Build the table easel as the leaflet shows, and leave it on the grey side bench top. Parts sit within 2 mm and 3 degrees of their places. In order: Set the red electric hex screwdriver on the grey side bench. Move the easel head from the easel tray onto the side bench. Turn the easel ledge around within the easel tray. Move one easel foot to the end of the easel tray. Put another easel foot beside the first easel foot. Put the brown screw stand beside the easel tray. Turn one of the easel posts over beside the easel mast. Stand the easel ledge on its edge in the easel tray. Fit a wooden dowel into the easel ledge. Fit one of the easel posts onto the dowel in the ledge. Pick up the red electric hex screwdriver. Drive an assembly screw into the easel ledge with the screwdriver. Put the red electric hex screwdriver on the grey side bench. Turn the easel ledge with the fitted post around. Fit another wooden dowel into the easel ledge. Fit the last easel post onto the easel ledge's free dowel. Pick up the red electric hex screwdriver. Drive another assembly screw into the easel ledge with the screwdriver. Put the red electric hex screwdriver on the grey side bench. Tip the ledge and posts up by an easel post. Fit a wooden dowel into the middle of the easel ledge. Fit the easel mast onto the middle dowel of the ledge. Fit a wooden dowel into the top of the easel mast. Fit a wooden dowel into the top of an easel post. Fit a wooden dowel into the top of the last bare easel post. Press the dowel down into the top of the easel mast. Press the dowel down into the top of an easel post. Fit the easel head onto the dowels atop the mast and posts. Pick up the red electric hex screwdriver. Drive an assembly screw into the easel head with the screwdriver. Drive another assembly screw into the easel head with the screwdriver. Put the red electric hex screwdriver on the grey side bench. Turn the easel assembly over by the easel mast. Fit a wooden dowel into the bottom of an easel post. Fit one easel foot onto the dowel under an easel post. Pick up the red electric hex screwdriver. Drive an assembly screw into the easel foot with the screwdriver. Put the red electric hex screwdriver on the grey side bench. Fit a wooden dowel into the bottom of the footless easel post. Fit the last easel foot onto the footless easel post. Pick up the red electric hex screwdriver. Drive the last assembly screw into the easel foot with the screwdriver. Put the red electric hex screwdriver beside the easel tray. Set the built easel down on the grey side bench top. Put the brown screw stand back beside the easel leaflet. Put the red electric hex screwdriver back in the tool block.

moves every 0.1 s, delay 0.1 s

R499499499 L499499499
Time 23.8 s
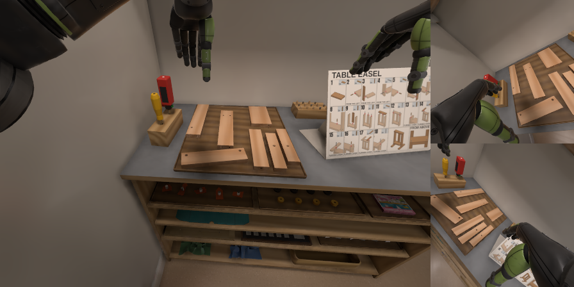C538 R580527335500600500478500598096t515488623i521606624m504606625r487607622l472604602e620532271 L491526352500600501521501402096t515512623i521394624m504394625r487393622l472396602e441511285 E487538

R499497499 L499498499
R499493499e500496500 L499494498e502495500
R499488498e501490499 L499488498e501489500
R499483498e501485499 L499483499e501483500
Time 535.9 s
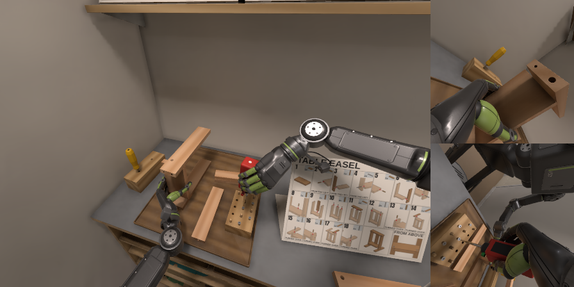C538 R524603336442572538454509412036t515521624i521573625m504572625r488570622l473568609e615560289 L462632362541498591591501459086t515505624i521397625m504411627r487407623l471404607e433632241 E487538

R499483498
R499482499
R499483499
R499487499
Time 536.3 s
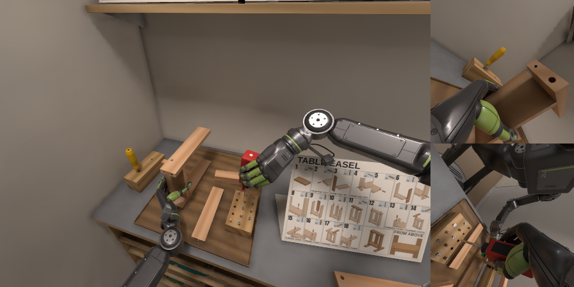C538 R524596336442572538454509412036t515521624i521573625m504572625r488570622l473568609e615559289 L462632362541498591591501459086t515505624i521397625m504411627r487407623l471404607e432632241 E487538

R499491499
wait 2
R499498498
hold
Lt499447497
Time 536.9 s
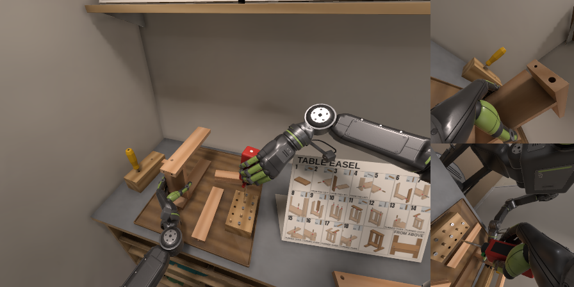C538 R524594336442572538454509412036t515521624i521573625m504572625r488570622l473568609e614558289 L462632362541498591591501459086t515505624i521397625m504411627r487407623l471404607e433632241 E487538

hold
R500499499
R500504499
R500511498
R499514498
R499514498
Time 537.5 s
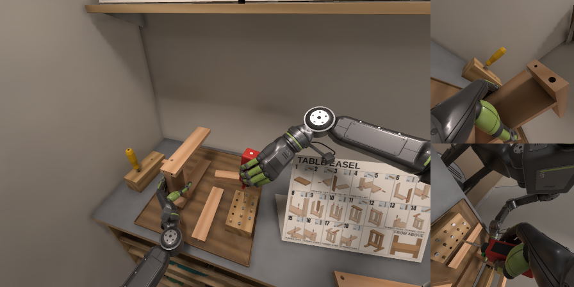C538 R524598336442572538454509412036t515521624i521573625m504572625r488570622l473568609e615560289 L462632362541498591591501459086t515505624i521397625m504411627r487407623l471404607e432632241 E487538

R499513498499500499500
R500512498
R500508498e501499499
R500504498
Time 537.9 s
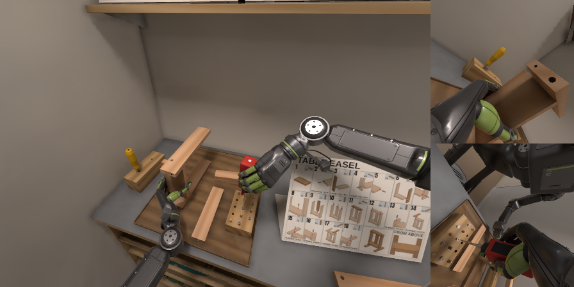C538 R524604335442573537454508412036t515521624i521573625m504572625r488570622l473568609e614561289 L462632362541498591591501459086t515505624i521397625m504411627r487407623l471404607e432632241 E487538

R499500498
hold
hold
hold
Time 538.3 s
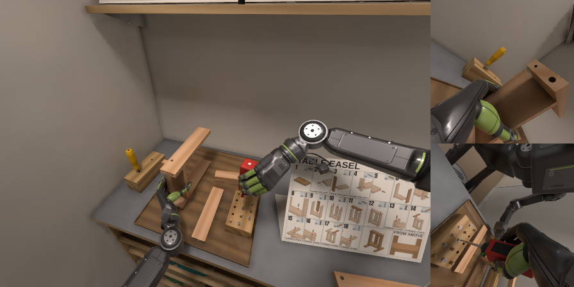C538 R524606335442573537454508412036t515521624i521573625m504572625r488570622l473568609e614561289 L462633362541498591591501459086t515505624i521397625m504411627r487407623l471404607e432632241 E487538

hold
R500499499
R500500499501501501500
R500501499
hold
R499500499
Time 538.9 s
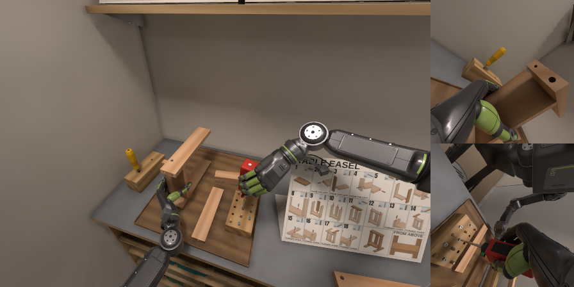C538 R524607335442572538453508412036t515521624i521573625m504572625r488570622l473568609e615561289 L462633362541498591591501459086t515505624i521397625m504411627r487407623l471404607e432632241 E487538

R499500499
R499500498t502540485r500493498l499499500
R499500498
hold
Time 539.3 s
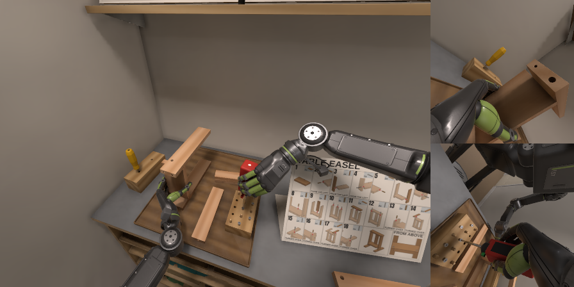C538 R524607335442572538453508412036t515521624i521573625m504571625r487570621l472568609e615562289 L462633362541498591591501459086t515505624i521397625m504411627r487407623l471404607e432632241 E487538

R500498499
hold
hold
hold
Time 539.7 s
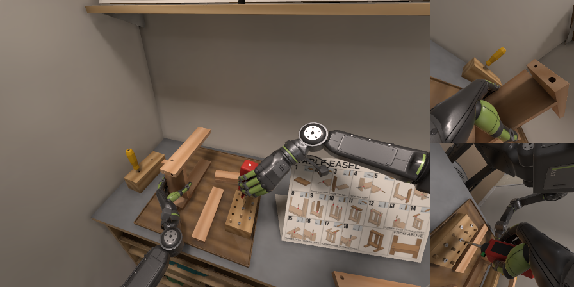C538 R524607335442572538453508412036t515521624i521573625m504571625r487570621l472568609e615562289 L462633362541498591591501459086t515505624i521397625m504411627r487407623l471404607e433632241 E487538

hold
hold
hold
hold
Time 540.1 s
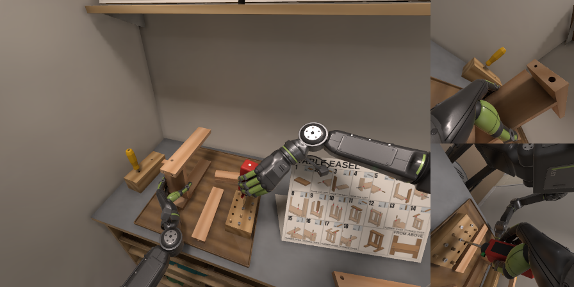C538 R524607335442572538453508412036t515521624i521573625m504571625r487570621l472568609e615562289 L462633362541498591591501459086t515505624i521397625m504411627r487407623l471404607e433632241 E487538

hold
Rt502540484l501498500
hold
hold
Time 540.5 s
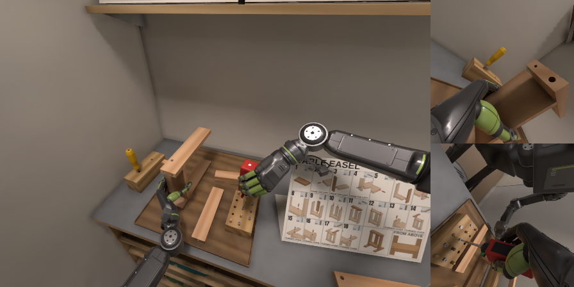C538 R524607335442572538453508412036t515521624i521573625m504571625r487569621l473568609e615562289 L462633362541498591591501459086t515505624i521397625m504411627r487407623l471404607e433632241 E487538

hold
R499500499
R500501499
hold
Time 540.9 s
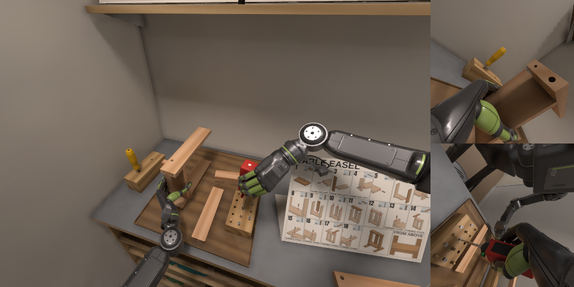C538 R524607336442572538453508412036t515521624i521572625m504571625r487569621l473568609e615562289 L462633362541498591591501459086t515505624i521397625m504411627r487407623l471404607e433632241 E487538

hold
hold
R499497499 Ll501507503
R499493499
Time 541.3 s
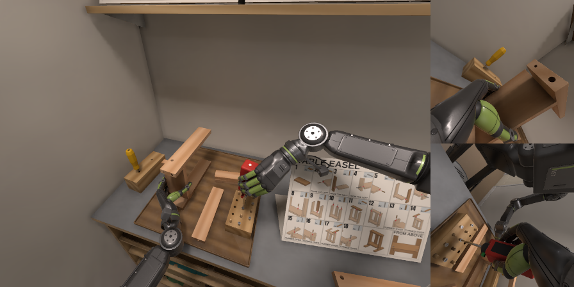C538 R525607336442572538453508412036t515521624i521572625m504571625r487569621l473568609e615562289 L462633362541498591591501459086t515505624i521397625m504411627r487407623l471404607e433632241 E487538

R499490499
R499490498
R499491498
R499493499
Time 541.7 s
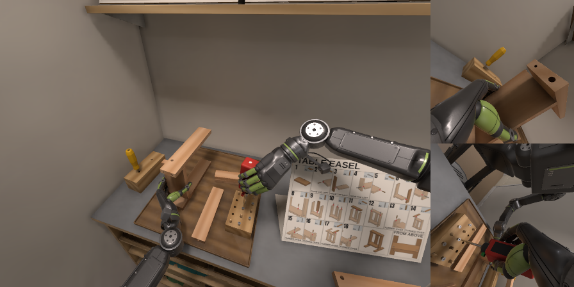C538 R524604335442572538453508412036t515521624i521572625m504571625r487569621l473568609e615561289 L462633362541498591591501459086t515505624i521397625m504411627r487407623l471404607e432632241 E487538

hold
hold
hold
hold
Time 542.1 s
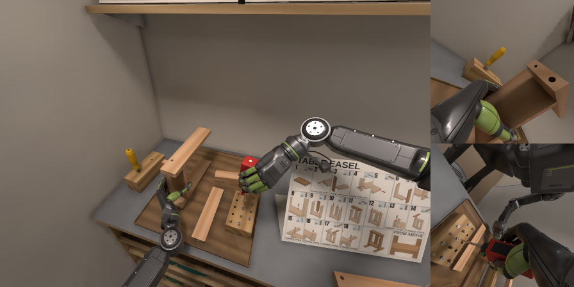C538 R524603335442572538453508412036t515521624i521572625m504571625r487569621l473568609e615561289 L462633362541498591591501459086t515505624i521397625m504411627r487407623l471404607e432632241 E487538

hold
hold
hold
hold
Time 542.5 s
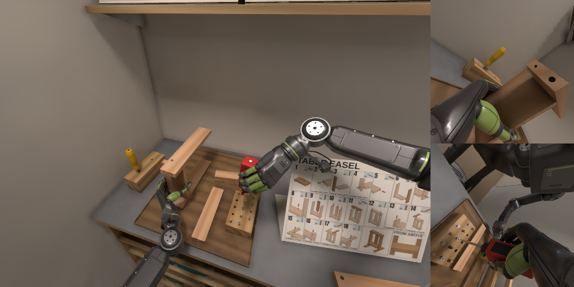C538 R524603335442572538453508412036t515521624i521572625m504571625r487569621l473568609e615561289 L462633362541498591591501459086t515505624i521397625m504411627r487407623l471404607e432632241 E487538

hold
hold
hold
hold
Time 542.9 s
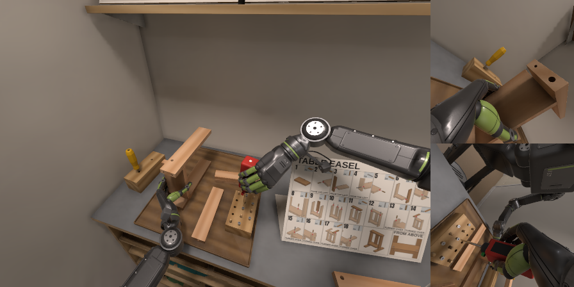C538 R524603335442572538453508412036t515521624i521572625m504571625r487569621l473568609e615561289 L462633362541498591591501459086t515505624i521397625m504411627r487407623l471404607e432632241 E487538

hold
hold
hold
hold
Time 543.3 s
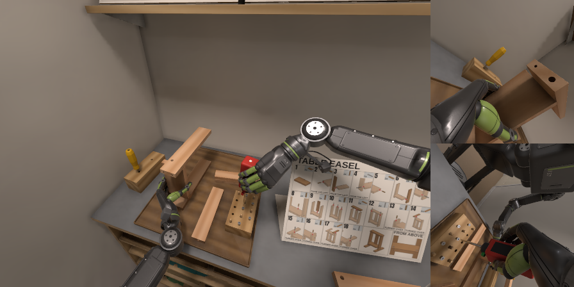C538 R524603335442572538453508412036t515521624i521572625m504571625r487569621l473568609e615561289 L462633362541498591591501459086t515505624i521397625m504411627r487407623l471404607e432632241 E487538

hold
hold
hold
hold
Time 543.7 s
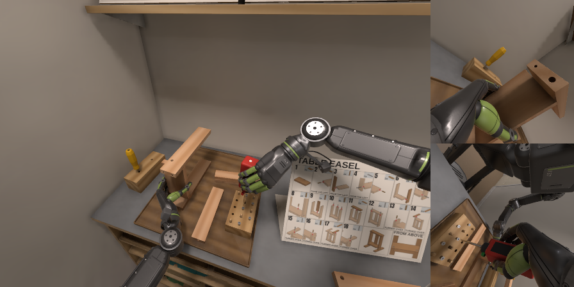C538 R524603335442572538453508412036t515521624i521572625m504571625r487569621l473568609e615561289 L462633362541498591591501459086t515505624i521397625m504411627r487407623l471404607e432632241 E487538

hold
hold
hold
Ll499506502
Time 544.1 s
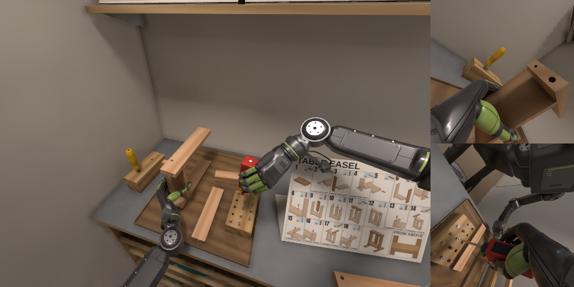C538 R524603335442572538453508412036t515521624i521572625m504571625r487569621l473568609e615561289 L462633362541498591591501459086t515505624i521397625m504411627r487407623l471404607e432632241 E487538

hold
hold
Ll500504502
hold
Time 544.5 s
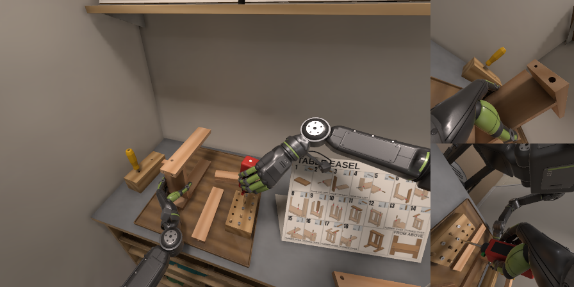C538 R524603335442572538453508412036t515521624i521572625m504571625r487569621l473568609e615561289 L462633362541498591591501459086t515505624i521397625m504411627r487407623l471404607e432632241 E487538

hold
Ll500507503
R499501499
R499504499
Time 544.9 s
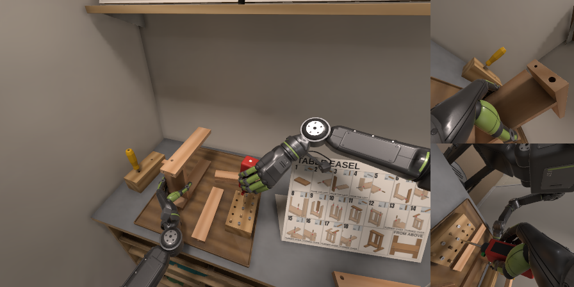C538 R524604336442572538453508412036t515521624i521572625m504571625r487569621l473568609e615561289 L462633362541498591591501459086t515505624i521397625m504411627r487407623l471404607e432632241 E487538

R499505499t501540484m500488496r501493498l499499500
R499504499
R499503498
R499501498l501500500
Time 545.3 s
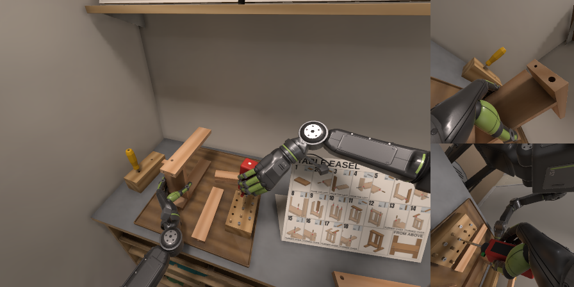C538 R524607336442572538453508412036t515521624i521572625m504571625r488569621l472568609e614562289 L462633362541498591591501459086t515505624i521397625m504411627r487407623l471404607e432632241 E487538

R499501498
R499501499500500499500
R500501499l499498500
R500502499
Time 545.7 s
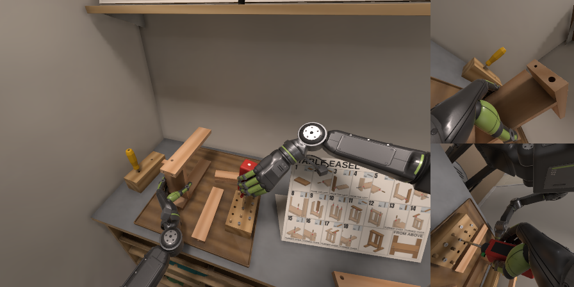C538 R524607336442572538453508412036t515521624i521572625m504571625r488569621l472568609e614562289 L462633362541498591591501459086t515505624i521397625m504411627r487407623l471404607e433632241 E487538

hold
Rl501500500
hold
hold
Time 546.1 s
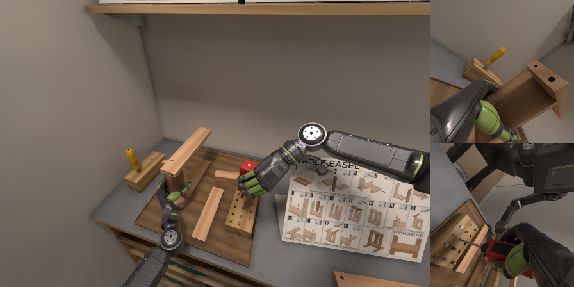C538 R524608336442572538453508412036t515521624i521572625m504571625r487569621l472568609e614562289 L462633362541498591591501459086t515505624i521397625m504411627r487407623l471404607e433632241 E487538

hold
Rl500498500
hold
hold
